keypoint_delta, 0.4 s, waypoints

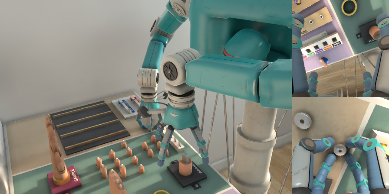R -10 659 983, 0 100 1, -7 1 -100, 27, tips 0 -21 123, 20 0 123, 0 20 123, -20 0 123. L 67 455 584, 0 100 0, -72 0 69, 126, tips 0 73 123, 73 0 123, 0 -73 123, -73 0 123. Base. Camera 666, -2 47 88, 100 4 0

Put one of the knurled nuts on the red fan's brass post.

R500503501499500491500500508t500505500i496500500m500496500r504500500 L500500500 B500500500
